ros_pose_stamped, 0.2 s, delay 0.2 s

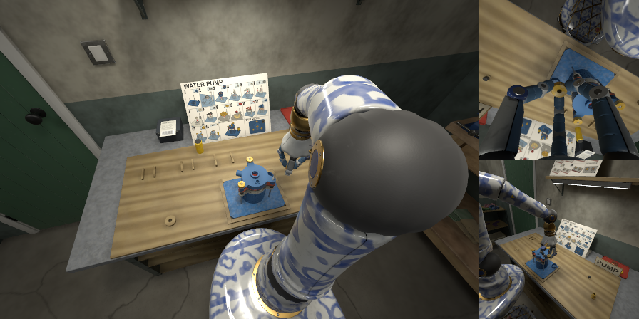R 345 -129 205, 1 -1 -100, 7 100 -1, 19, tips 0 -18 147, 16 10 147, -14 8 146. Base. Camera 14 131 704, 62 -17 -77, -26 -97 0
pose: {position: {x: 0.3449, y: -0.1295, z: 0.2054}, orientation: {x: 0.035, y: 0.999, z: -0.005, w: 0.004}}
gripper: {position: 0.0188}
thumb: {thumb_x: 0.0000, thumb_y: -0.0177, thumb_z: 0.1468}
index: {index_x: 0.0157, index_y: 0.0097, index_z: 0.1471}
middle: {middle_x: -0.0138, middle_y: 0.0081, middle_z: 0.1458}
base: {forward: 0.0000, left: 0.0000, turn_left: 0.000}

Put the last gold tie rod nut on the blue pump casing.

pose: {position: {x: 0.3438, y: -0.0791, z: 0.2071}, orientation: {x: -0.037, y: 0.999, z: -0.001, w: 0.004}}
gripper: {position: 0.0039}
thumb: {thumb_x: 0.0000, thumb_y: -0.0045, thumb_z: 0.1410}
index: {index_x: -0.0003, index_y: -0.0018, index_z: 0.1381}
middle: {middle_x: -0.0004, middle_y: 0.0002, middle_z: 0.1384}
base: {forward: 0.0000, left: -0.0001, turn_left: 0.000}
